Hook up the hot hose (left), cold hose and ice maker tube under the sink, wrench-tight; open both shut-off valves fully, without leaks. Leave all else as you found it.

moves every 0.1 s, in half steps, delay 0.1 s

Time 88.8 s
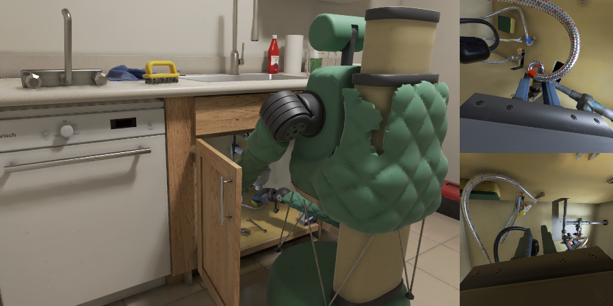C516 R535697704431532565438520424020e665680584 L465679718553578534432563461025e494648588

L499498497483500527500
L496502495464498560500
L493502496452498583500
L491498495446498591500
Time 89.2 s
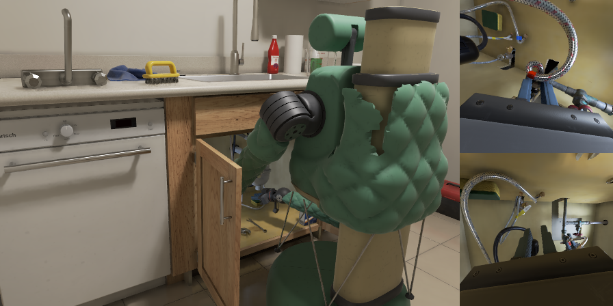C516 R535697704431532565438520424020e665680584 L465680717531593521420537453017e493647589

L493496496447498590500
L495494497458498573500
L498494499475498545500
hold
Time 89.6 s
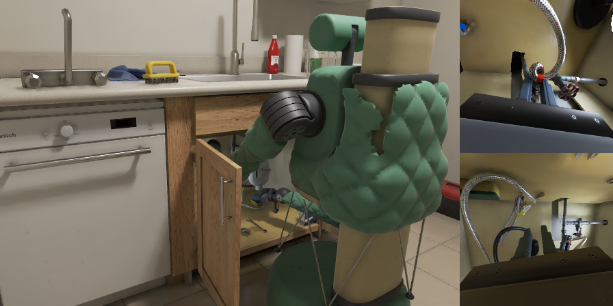C516 R534697704431532565438520424020e665680583 L462680716473595487419470450016e489638597

L502494501
hold
L502494501500498500500
hold
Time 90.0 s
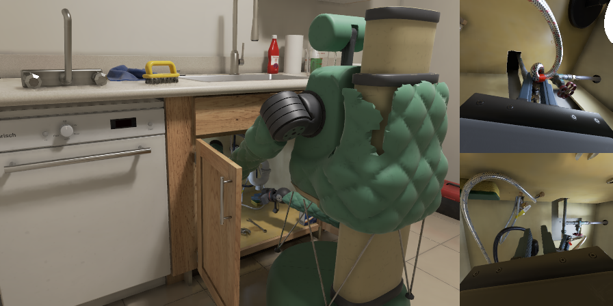C516 R534697704431532565438520424020e665680583 L462680716471594485419467451016e490637599

L503494502501500498510
L503494502501500498509
L503496502504500493500
L507496504520500468500
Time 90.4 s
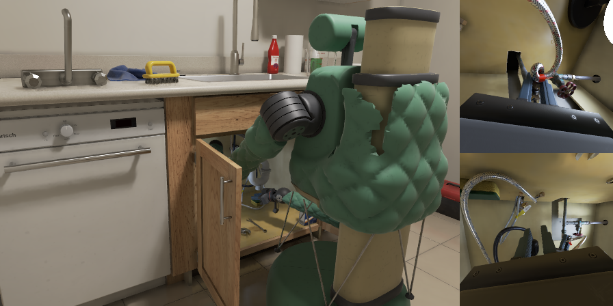C516 R535697704431532565438520424020e665680583 L462680716471594485419467451016e490637599

L510498506537500440500e497530463
L510498506550500418500
L507496504555502407500
L508494502554502408500
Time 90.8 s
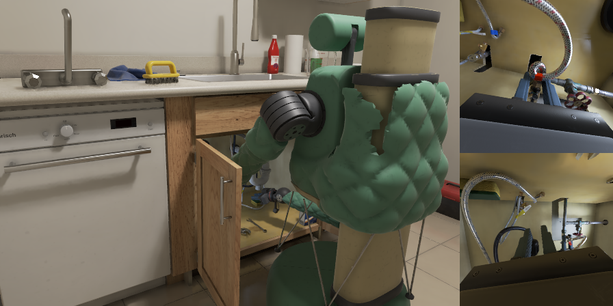C516 R535697704431532565438520424020e665679584 L464680717514598511416518449025e489642592

L506494501548502421484
L503494502531500453500
L504496500507500488500
L501498498482498529500
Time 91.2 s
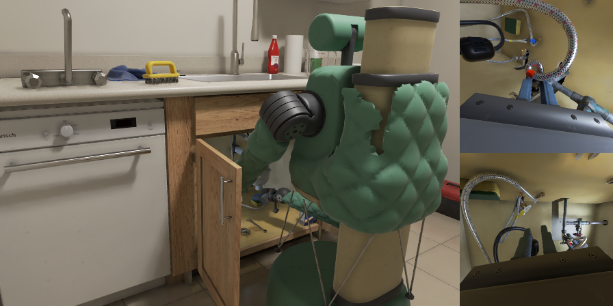C516 R535697704431532565438520424020e665679584 L465679718555576535434565462017e494648587

L498500496464498560500
L495500497453498581500
L494498494446498589500
L494496494448496585500
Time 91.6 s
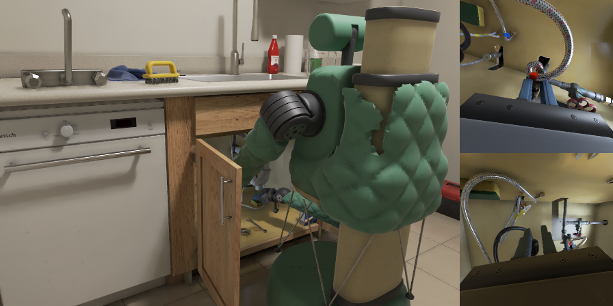C516 R535697704431532565438520424020e665679583 L464680717513599511415517450016e490644590

L495494497458496573510
L498494499476498544509
L503494499495500509500
L503496499516500470500
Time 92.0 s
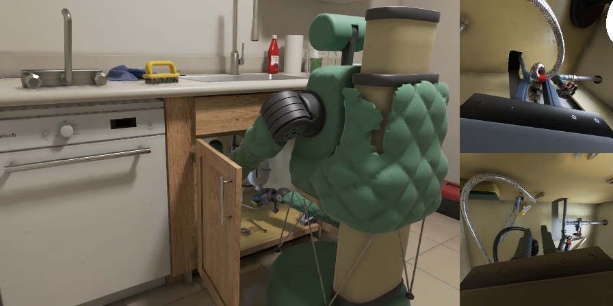C516 R534697704431532565438520424020e665679583 L463680716471595486419468450026e489636599

L505498503535502439500
L507500504548502417500
L510496504554502409500
L508494502554502411500
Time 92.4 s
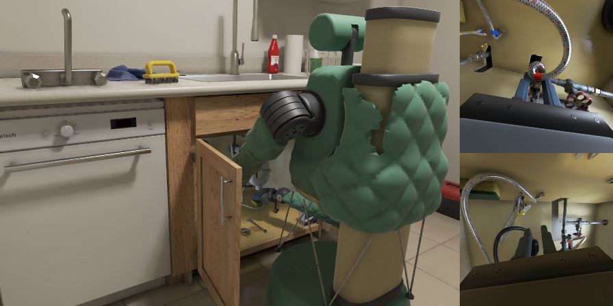C516 R535697704431532565438520424020e665679583 L464680717515598511416519450025e489642592

L505494503547502423484
L503494502527500456500
L502494501507500488500
L499498497484498530500
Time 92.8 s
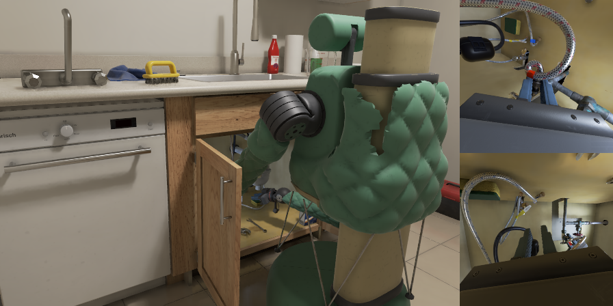C516 R535697704431532565438520424020e665679584 L465679718555576535434565462016e494648588

L498500496465498561500
L496502495450498582500
L494500494444496592500
L494496494447496587500
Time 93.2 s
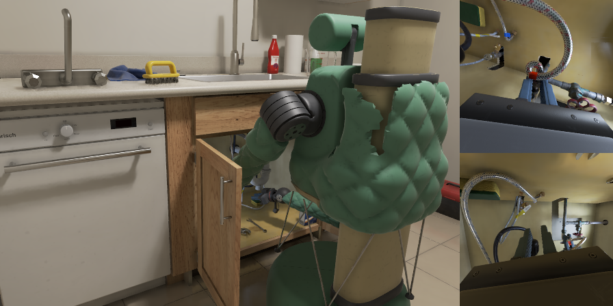C516 R535697704431532565438520424020e665679583 L464680717513598511415517450016e490645590

L496494495456496572510
L499494497475498541509
L503494499495500509500
L506496501518500471500
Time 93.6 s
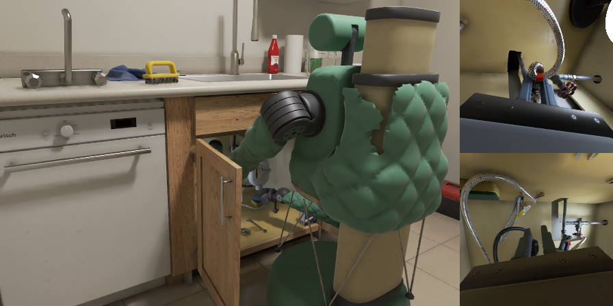C516 R534697704431532565438520424020e665679583 L462680716471595485419468451025e489636599

L506498501535500439500
L506500501548502417500
L509498505555502407500
L507494504554502411500
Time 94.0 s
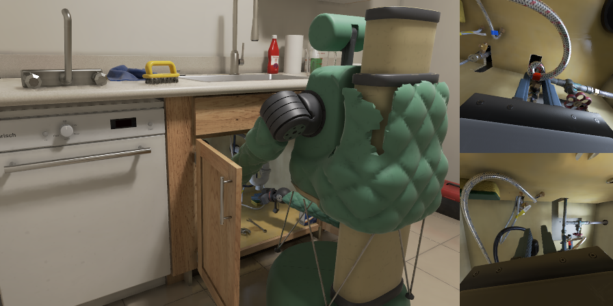C516 R535697704431532565438520424020e665679583 L464680717516598512416520450025e490642592

L505494503546502425484
L503494499527500456500
L502496501506500490500
L500498500485500528500
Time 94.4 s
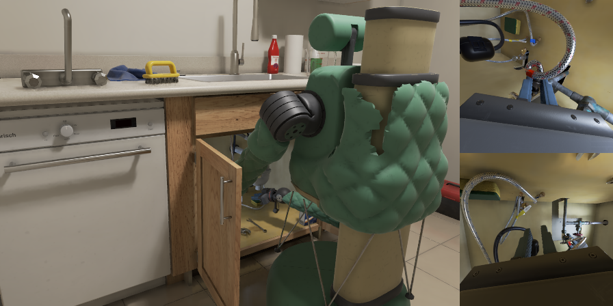C516 R535697704431532565438520424020e665679584 L465679718555576535434565462016e494648588

L497500498466498559500
L494502494450498582500
L494500494444496592500
L494498494447496587500
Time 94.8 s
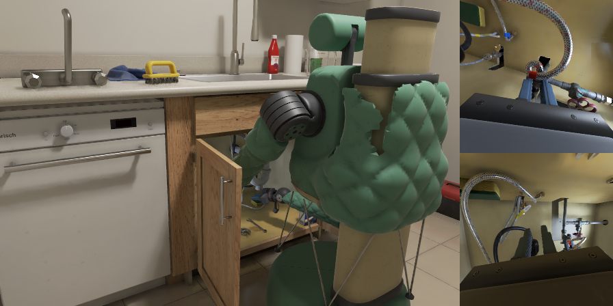C516 R535697704431532565438520424020e665679583 L464680717514598511415518450016e490644590

L496494495457498574500
L499494497475498545500
L501494498490498517500
hold
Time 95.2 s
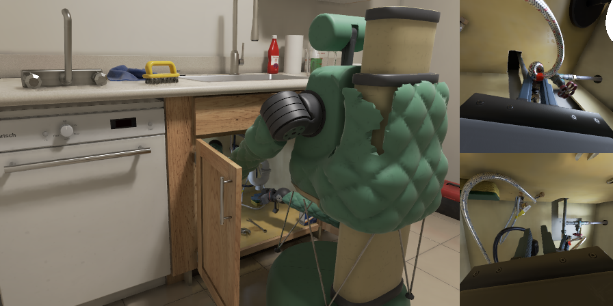C516 R534697704431532565438520424020e665679584 L462680716471595486419468451016e489636599

hold
hold
hold
hold
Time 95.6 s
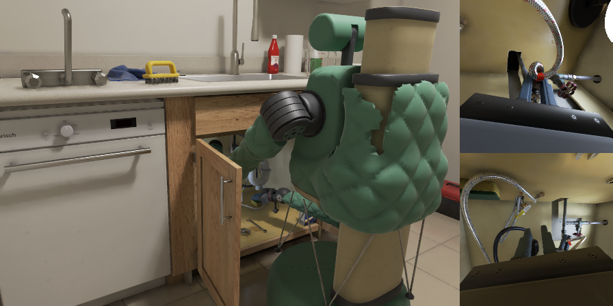C516 R534697704431532565438520424020e665679583 L462680716471595485419468451016e489636599

L504494500500498500510
L504496500503500495509
L508496502519500469500
L507498504535500442500
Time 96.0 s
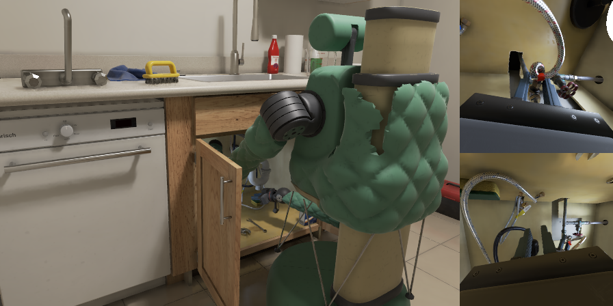C516 R535697704431532565438520424020e665679583 L463680716475596487418472451025e489636599

L505498503549500420500
L508496502555502410500
L508494502554502411500
L505494503547502423484
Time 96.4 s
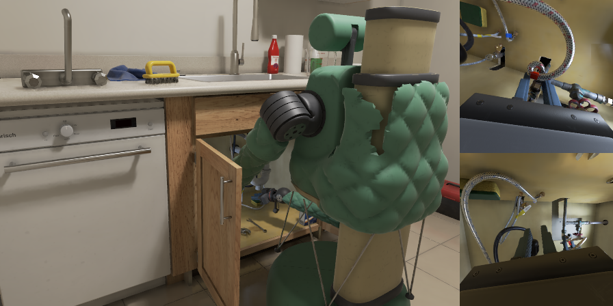C516 R535697704431532565438520424020e665679584 L465680717532592522420538453025e491645590

L503494502527500456500
L502494501507500488500
L498498499482500529500
L497500498464498560500
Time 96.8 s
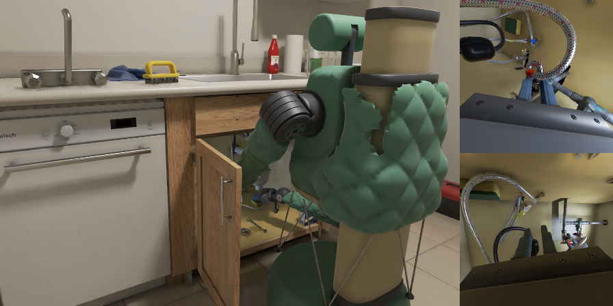C516 R535697704431532565438520424020e665679584 L465679718553578534433563461017e494648588

L495500497452496583500
L493498496445496593500
L493498496449498588500
L495494497455498573500
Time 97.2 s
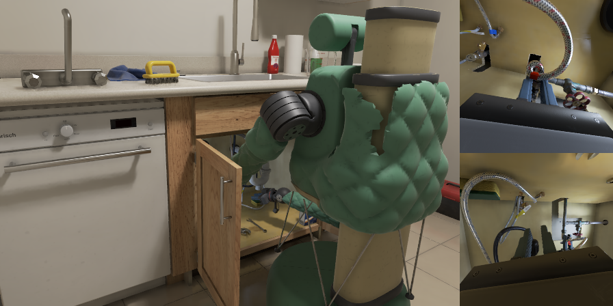C516 R535697704431532565438520424020e665679583 L463680717498600502414499448016e489642592

L497494498472498546500
L500492500
L502492501500498504500
hold
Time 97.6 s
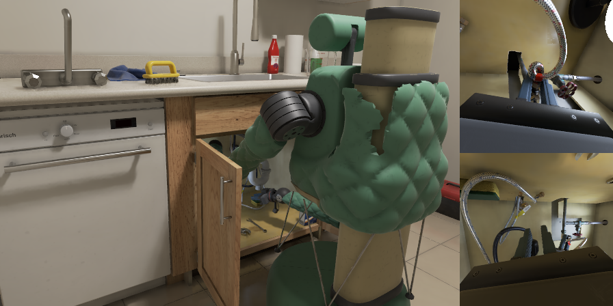C516 R534697704431532565438520424020e665679584 L462680716472595485419468451017e489636599

L502492501
L502492501501500503510
L502492501501500503508
L503492502
hold
L500494500501498498500
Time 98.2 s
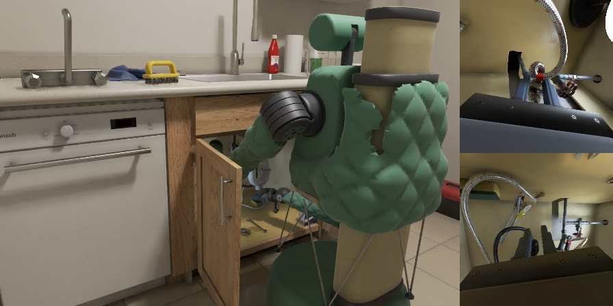C516 R535697704431532565438520424020e665679583 L463680716471595486419468451025e489636599

L501482498507500488500
L503466499514500478500
L503458499518500471500
L506460501517500473500
